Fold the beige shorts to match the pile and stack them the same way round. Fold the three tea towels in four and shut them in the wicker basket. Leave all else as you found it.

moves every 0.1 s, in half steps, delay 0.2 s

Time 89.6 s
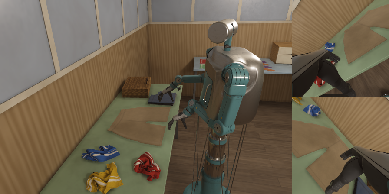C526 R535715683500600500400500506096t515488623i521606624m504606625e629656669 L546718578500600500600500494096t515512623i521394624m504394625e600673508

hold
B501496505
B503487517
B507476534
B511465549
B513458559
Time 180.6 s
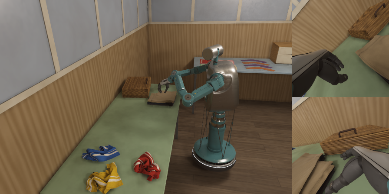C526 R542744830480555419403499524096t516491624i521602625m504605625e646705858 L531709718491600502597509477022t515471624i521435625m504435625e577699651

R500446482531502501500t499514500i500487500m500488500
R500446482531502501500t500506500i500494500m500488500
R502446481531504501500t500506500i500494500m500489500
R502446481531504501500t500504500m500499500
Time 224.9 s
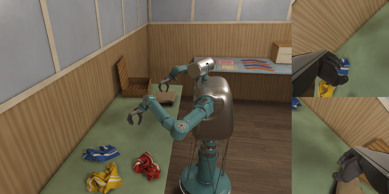C526 R532701704500600501403500523029t515525625i521569625m504569625e599669756 L471701569499600500597501477030t515475624i521431625m504431625e537679509

B497526500
B498520500
B499515500
B499509500
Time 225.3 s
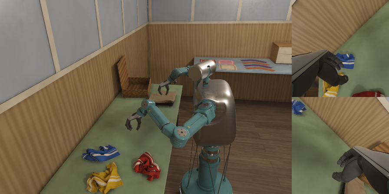C526 R530701689500600501403500523029t515525625i521569625m504569625e597669741 L469701554499600501597501477030t515475624i521431625m504431625e535679494

hold
hold
hold
hold
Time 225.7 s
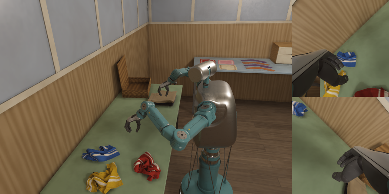C526 R529701685500600501403500523029t515525625i521569625m504569625e597669737 L468701549499600500597501477030t515475624i521431625m504431625e535679490

hold
hold
hold
B501500504
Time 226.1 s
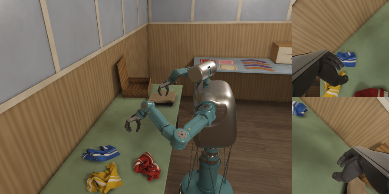C526 R530701685500600500403500523029t515525625i521569625m504569625e597669737 L468701550499600500597501477030t515475624i521431625m504431625e535679490

B502501514
B504503526
B505504538
B507504549
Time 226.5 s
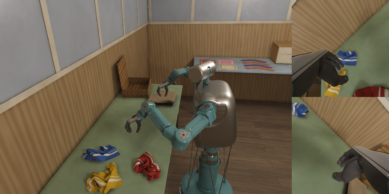C526 R526702683500600500402500520029t515525625i521569625m504569625e594669736 L469701546499600500598501480030t515475624i521431625m504431625e536679489

B508505558
B509506565
B510507570
B511507573
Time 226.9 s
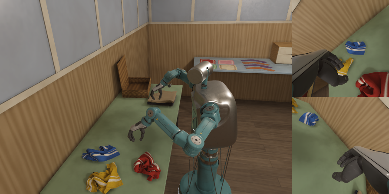C526 R511702665500600500400500504029t515525625i521569625m504569625e571669730 L476701521499600500600501496030t515475624i521431625m504431625e550679476

B510507573
B510507572
B510507569
B509506564
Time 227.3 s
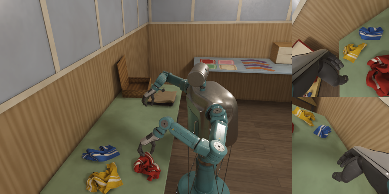C526 R493702636500600500402500481029t515525625i521569625m504569625e538669713 L492701488499600500598501519030t515475624i521431625m504431625e574679462

B508505556
B506505546
B505504536
B504502525
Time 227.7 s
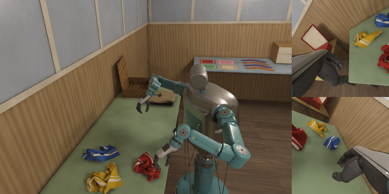C526 R485702610500600501407500463029t515525625i521569625m504569625e512669693 L512701464499600500593501537030t515475624i521431625m504431625e598679454

B502501512
hold
hold
hold
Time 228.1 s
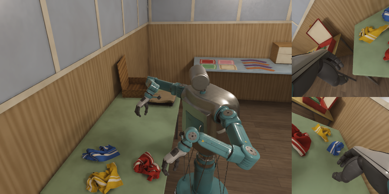C526 R483702601500600501410500457029t515525625i521569625m504569625e503669683 L519702457499600500590501543030t515475624i521431625m504431625e609679451

hold
R489508490500506500500t500501499i500501500
R476518478500514500500t500501500i500500501m500499500
R460530464500522500500
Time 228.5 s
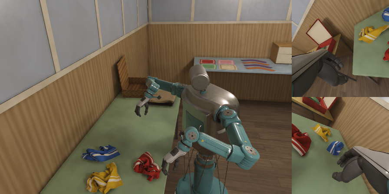C526 R483702601500600500409500458029t515525625i521569625m504569625e504669683 L519701457499600500591501543030t515475624i521431625m504431625e608679452

R452538454500528500500i500499500
R447540450500530500500
R447540450500530500500
R447542450499530503500
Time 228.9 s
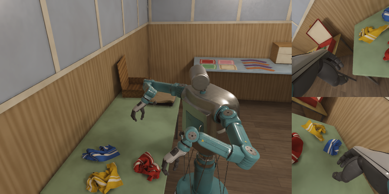C526 R474708593500600500403501474028t515525625i521568626m504568625e497672674 L519701457499600500590501543030t515475624i521431625m504431625e608679451

R445542451499530503500e474516428
R445540451501532502500e477512424
R445540451500532500500
R447542450498530501500
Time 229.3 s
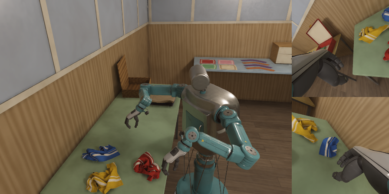C526 R462717582500600500400500496028t515526625i521568625m504568625e490676658 L519701457499600500590501543030t515475624i521431625m504431625e608679451

R447542450498530501500
R447540450499530503500
R445540451499530503500
R445540451498530501500
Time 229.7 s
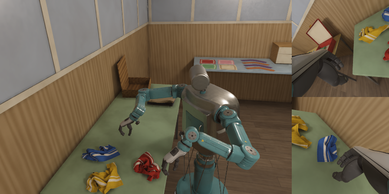C526 R451726571501600500402501519028t515526625i521568625m504568625e487680641 L519701457499600500590501543030t515475624i521431625m504431625e608679451

R448538452500530500500
R457532461501524502500
R468522471499516503500
R481512484498508501500
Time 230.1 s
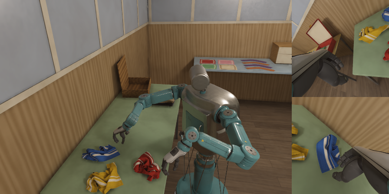C526 R440734561501600500408501540028t515526625i521568625m504568625e489684622 L519701457499600500590501543030t515475624i521431625m504431625e608679451

hold
hold
hold
hold
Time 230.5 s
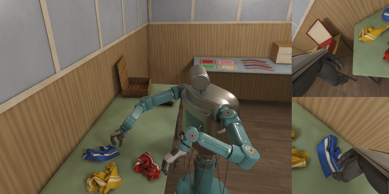C526 R437737558501600500411501545028t515526625i521568625m504568625e491685613 L519701457499600500590501543030t515475624i521431625m504431625e608679451

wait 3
R495510504500504500500e501496497
R490522507501508502500
R487536511501510502500
R486550511500512500500
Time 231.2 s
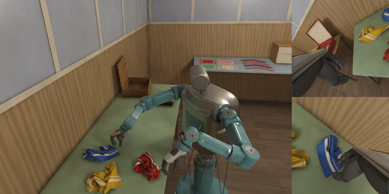C526 R437737558500600500411500546028t515526625i521568625m504568625e491685613 L519701457499600500590501543030t515475624i521431625m504431625e608679451

R486556509
R492554506500504500500
R499544503
R500532500
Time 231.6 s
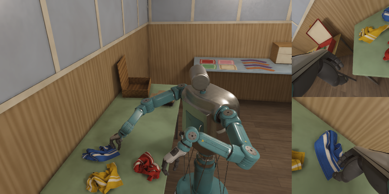C526 R434747560500600500415500552028t515526625i521568625m504568625e493689610 L519701457499600500590501543030t515475624i521431625m504431625e608679452

R500518500
hold
hold
hold
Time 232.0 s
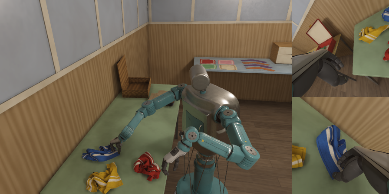C526 R433754561500600500415500553028t515526625i521568625m504568625e495692608 L519701457499600500590501543030t515475624i521431625m504431625e608679452

R500500500500502500500
R500504500
hold
R500506500
R500506500
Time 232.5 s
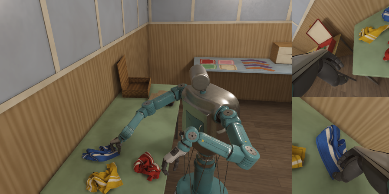C526 R433754561500600500416500554028t515526625i521568625m504568625e495692608 L519701457499600500590501543030t515475624i521431625m504431625e608679452

R500506500
R500506500
R500506500
R500506500
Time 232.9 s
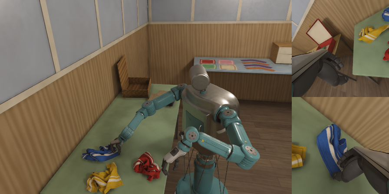C526 R433756561500600500416500553028t515526625i521568625m504568625e495693607 L519701457499600500590501543030t515475624i521431625m504431625e608679452

hold
hold
Rt500499500
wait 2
Rt500505500i500496500m500495500
hold
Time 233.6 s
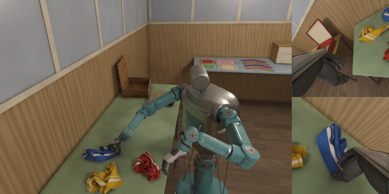C526 R433756561500600500415500553028t515526624i521568625m504568625e495693607 L519701457499600500590501543030t515475624i521431625m504431625e608679452

Ri500496500m500495500
Rt500505500i500496500m500495500
Rt500505500i500496500m500495500
Ri500496500m500495500
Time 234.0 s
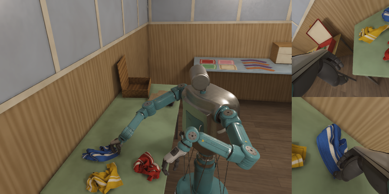C526 R433756561500600500415500553019t515529625i521564625m504563625e495693607 L519701457499600500590501543030t515475624i521431625m504431625e608679452

Rt501505500i500495500m500495500
Rt501505500i500495500m500495500
Rt501505500i500495500m500495500
Rt500505500i500495500m500495500
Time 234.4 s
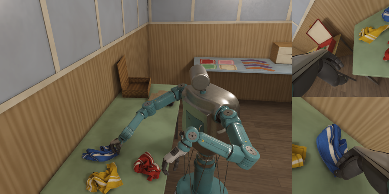C526 R433756561500600500415500553009t515534625i521559625m504557625e495693607 L519701457499600500590501543030t515475624i521431625m504431625e608679452

Rt500505500i500495500m500495500
Rt500506500i500494500m500495500
Rt500507499i500494499m500494499
R501506502t500503499i500493498
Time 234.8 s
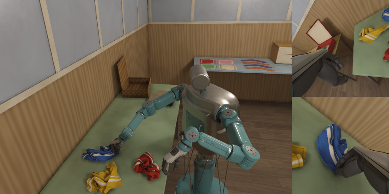C526 R433756560500600500415500553001t515538625i521554626m504552626e495693607 L519701457499600500590501543030t515475624i521431625m504431625e608679452

Rt501513496i500491497
Rt503527489i498482493m501491495
Rt505540480i497475487m501487492
R500506500t505543477i495473486m501485491
Rt505544476i493477487
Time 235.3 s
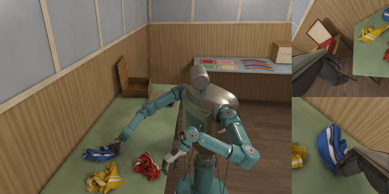C526 R433756561500600500416500554000t516537626i523552626m504551626e495693607 L519701457499600500590501543030t515475624i521431625m504431625e608679452

Ri495476487
Ri496475486
hold
hold
hold
R503506501
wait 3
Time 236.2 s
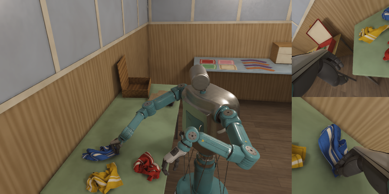C526 R433756561500600500416500554000t513538625i522549625m505550626e495693607 L519701457499600500590501543030t515475624i521431625m504431625e608679452

hold
R500508500
hold
hold
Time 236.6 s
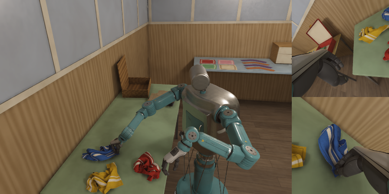C526 R433756561500600500416500554000t513538625i522549625m505550626e495693607 L519701457499600500590501543030t515475624i521431625m504431625e608679452

hold
R503504501
R500494500500498500500
R497480499500496500500
R496458500500496500500
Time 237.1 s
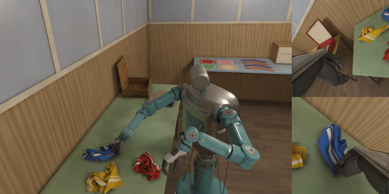C526 R433756561500600500416500554000t513538625i522549625m505550626e495693607 L519701457499600500590501543030t515475624i521431625m504431625e608679452

R496442500500494500500
R493436499500494500500
R493438499500494500500
R494438496500492500500
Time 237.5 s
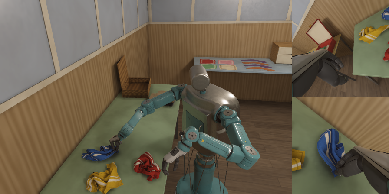C526 R433748560500600500414500551000t513538625i522549625m505551626e493690610 L519701457499600500590501543030t515475624i521431625m504431625e608679452

R495440498
R496450500500496500500
R496464500502496499500
R497482499
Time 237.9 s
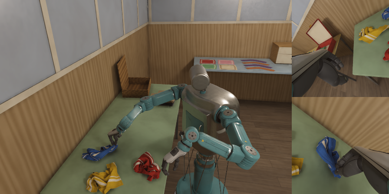C526 R431735560500600500412500547000t513538625i522549625m505551626e491684612 L519701457499600500590501543030t515475624i521431625m504431625e608679452

hold
hold
hold
hold
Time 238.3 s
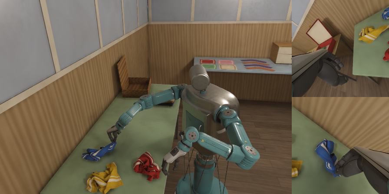C526 R431730560500600501411500545000t513538625i522549625m505551626e491681612 L519701457499600500590501543030t515475624i521431625m504431625e608679452

hold
hold
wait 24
R497478499499494503500
R496454497501488506500e492474520
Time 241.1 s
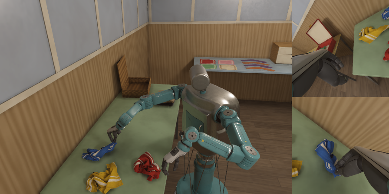C526 R431730560500600501411500545000t513538625i522549625m505551626e491681612 L519701457499600500590501543030t515475624i521431625m504431625e608679452

R495426498503482510500e490460525
R492408497504476513500e491454527
R492396497502474514500
R492396497502474514500
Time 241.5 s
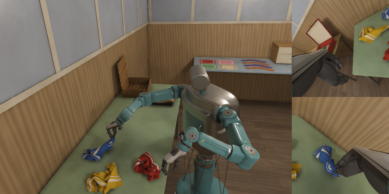C526 R429718560494600501407494536000t513538625i522549625m505551626e489677615 L519701457499600500590501543030t515475624i521431625m504431625e608679451

R490396498504476513500t508543477
R492396497505476515500i497480488
R495396498503474516500i498485491
R501396497502474514500e503454525
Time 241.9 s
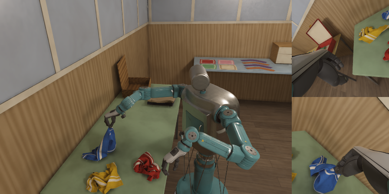C526 R427696559483599502403483518000t512541625i520541622m505552626e488667620 L519701457499600500590501543030t515475624i521431625m504431625e608679452

R511398499500472513500e502450528
R519400498498470514500i498484490
R527400500496470515500
R533402500496470515500
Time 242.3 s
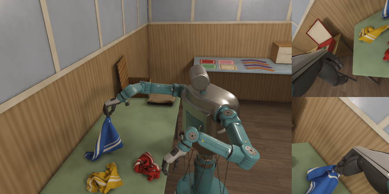C526 R428674558472596498404472498000t511543624i520541622m505553627e488657625 L519701457499600500590501543030t515475624i521431625m504431625e608679451

R535402499498470514500
R535402499497470512500e511462528
R535402499495470513500
R536404501495470513500m500482490
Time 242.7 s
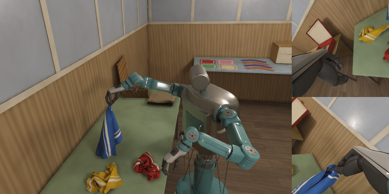C526 R434652558463592489410462477000t511543624i520541622m505554627e489651633 L519701457499600500590501543030t515475624i521431625m504431625e608679451

R537408498495470513500
R539410494497470512500
R548414488496472511500
R556418482495472507500
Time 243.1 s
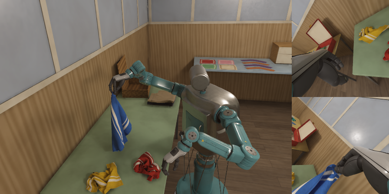C526 R442632557458588477422452460000t511543624i520541622m505554627e492644637 L519701457499600500590501543030t515475624i521431625m504431625e608679451

R562422477496474506500e518464491
R568426474496474506500
R569428473495474504500
R565432473495474504500
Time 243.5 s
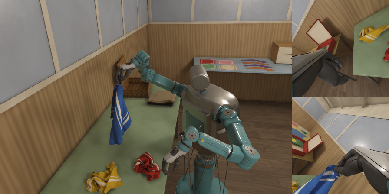C526 R454614553459585467434447447000t511543624i520541622m505554627e495637636 L519701457499600500590501543030t515475624i521431625m504431625e608679451

R552444479495478504500
R538458486497484504500
R519478493498492501500
R507492497t509537479
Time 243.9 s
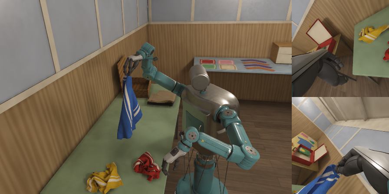C526 R467601548463582457446443438000t511543624i520541622m505554627e499630632 L519701457499600500590501543030t515475624i521431625m504431625e608679452

hold
hold
hold
hold
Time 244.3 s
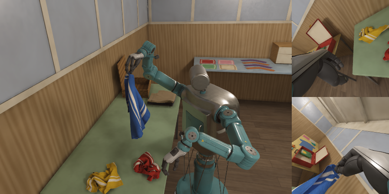C526 R469599547464582456447443437000t511543624i520541622m505554627e500629631 L519701457499600500590501543030t515475624i521431625m504431625e608679451

hold
hold
hold
hold
